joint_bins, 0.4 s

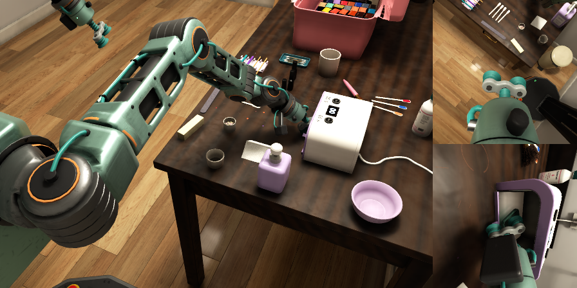R joints 100 -6 -18 66 28 -13 -30, 704 -455 782, 33 -69 -65, 25 -60 76, 40. L joints 143 22 50 113 30 -19 123, 524 54 1041, 30 -39 -87, -89 -45 -11, 40. Torso joints 599. Camera -126 -566 1506, 64 32 -70, 42 -91 -3

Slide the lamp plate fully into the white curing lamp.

128 128 128 128 128 128 128 255 128 128 128 128 128 128 128 255 128
